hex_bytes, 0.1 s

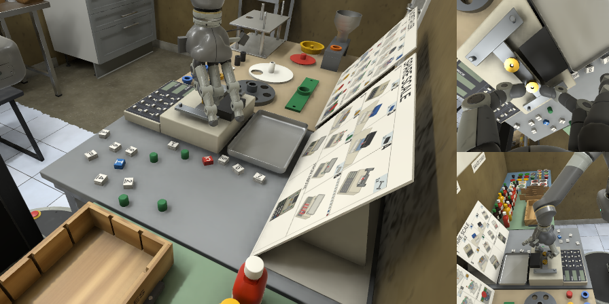R -27 377 669, 2 100 -5, 39 -6 -92, 23, tips 0 -24 158, 30 124 157, 0 22 160, -30 124 157. Camera 470, 4 63 78, 100 -7 0

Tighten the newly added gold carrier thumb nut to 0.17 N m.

800800800806825570E898008178008008008008007E6800800800800
